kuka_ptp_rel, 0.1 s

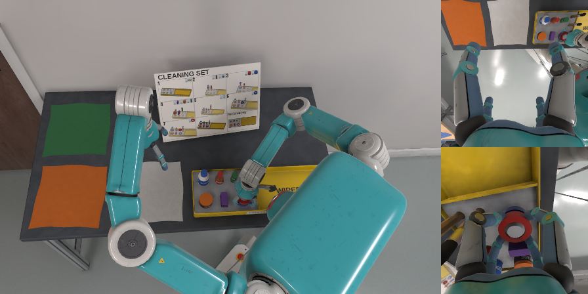R joints 56 28 -79 118 59 -91 18, 278 -73 869, -1 0 -100, 16 99 0, 47, tips 0 -29 123, 30 0 123, 0 32 123, -30 0 123. L joints 106 45 -61 70 -75 115 -36, 491 174 1302, 0 0 -100, 0 -100 0, 126, tips 0 73 123, 73 0 123, 0 -73 123, -73 0 123. Torso joints 522. Base. Camera 87 436 2167, 27 -41 -87, -75 -66 8

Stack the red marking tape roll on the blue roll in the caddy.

R: PTP_REL {A1 0.01, A2 -0.10, A3 -0.01, A4 -0.16, A5 -0.01, A6 0.03, A7 -0.05}
R: GRIP(32.2)
